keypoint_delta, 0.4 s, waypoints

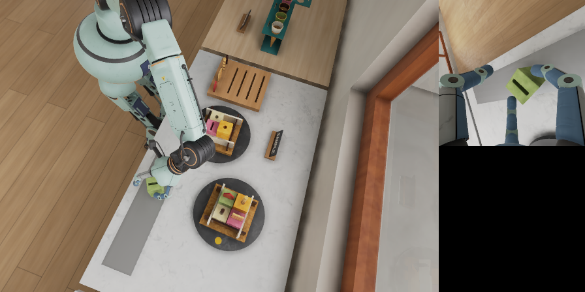R -164 824 231, -60 79 -13, 77 61 17, 69, tips 0 -42 147, 37 21 147, -37 21 147. Base. Camera 1734, 6 91 41, 100 -7 0

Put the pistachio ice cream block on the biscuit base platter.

R500505501504503498497497498t500500500i495497500m505497500 B500500500
